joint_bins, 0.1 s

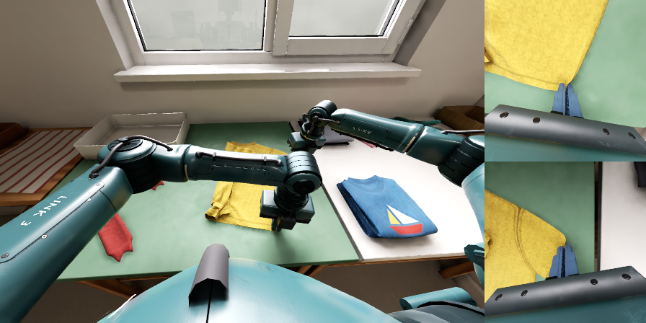R joints 79 52 -84 88 -100 76 -146, 545 -283 15, 19 8 -98, 6 -100 -7, 3. L joints 82 -11 -93 93 82 -92 89, 296 -130 14, 1 6 -100, -25 -97 -6, 3. Torso joints 281. Base. Head -8 43. Camera 111 -12 434, 73 -10 -68, -14 -99 0

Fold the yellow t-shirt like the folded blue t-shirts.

128 128 128 128 128 128 128 9 128 128 128 128 128 128 128 10 128 128 128 128 128 128
